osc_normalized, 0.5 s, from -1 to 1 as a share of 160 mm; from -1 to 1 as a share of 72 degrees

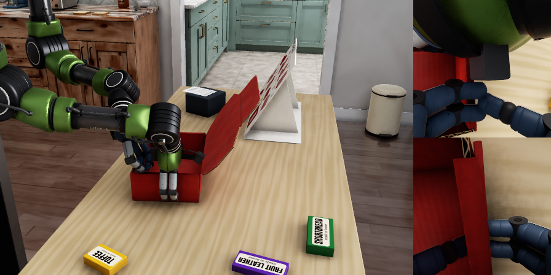R 501 -105 16, 0 -2 -100, 3 -100 2, 4, tips 0 -10 127, 12 11 129, -12 11 129. L 437 -118 87, 39 -33 -86, -12 -94 31, 0, tips 0 5 128, 12 -4 130, -12 -3 128. Base. Camera 669 -1037 600, -8 91 -41, 100 9 0

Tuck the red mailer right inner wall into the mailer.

[-0.004, 0.001, 0.003, 0.000, 0.000, 0.000, 1.00, 0.000, -0.009, 0.005, 0.000, 0.011, 0.010, 0.000, 0.011, 0.007, -0.001, 0.011, -0.087, 0.000, 0.000, 0.000, 1.00, 0.000, 0.000, 0.000, 0.000, 0.007, 0.001, 0.000, 0.000, 0.000, 0.000, 0.000, 0.000]
